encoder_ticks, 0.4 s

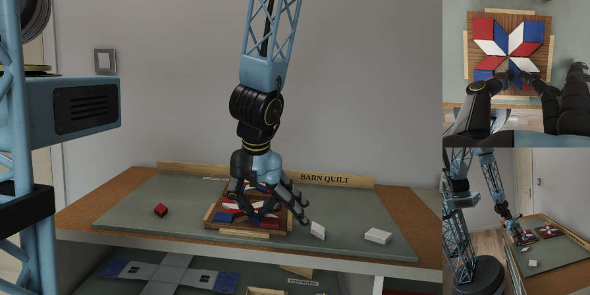R joints 57 50 16 133 -22 -16 58, 497 -276 58, 39 5 -92, 12 -99 0, 8, tips 0 -16 176, 30 112 167, 0 15 179, -30 113 166. Torso joints 635. Camera -352 -446 391, 93 29 -21, 30 -95 2
2692,2617,2234,3556,1799,1864,2706,8,0,-16,176,30,112,167,0,15,179,-30,113,166,635

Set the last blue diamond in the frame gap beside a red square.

2692,2617,2234,3555,1799,1865,2706,17,0,-21,176,30,124,158,0,19,178,-30,125,158,635
